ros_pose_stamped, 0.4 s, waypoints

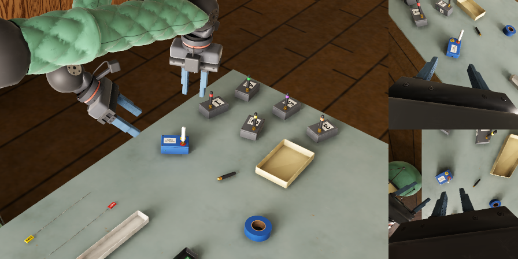R 820 -148 995, 0 0 -100, 97 -24 0, 30. L 681 -133 885, 76 -1 -64, -1 -100 0, 72. Camera 749 -1383 1879, 5 77 -63, 100 -2 5
right_pose: {position: {x: 0.8202, y: -0.1476, z: 0.9949}, orientation: {x: 0.789, y: 0.615, z: 0.000, w: 0.001}}
right_gripper: {position: 0.0299}
left_pose: {position: {x: 0.6807, y: -0.1334, z: 0.8848}, orientation: {x: 0.907, y: -0.003, z: 0.422, w: 0.003}}
left_gripper: {position: 0.0721}

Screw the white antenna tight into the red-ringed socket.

finished: true
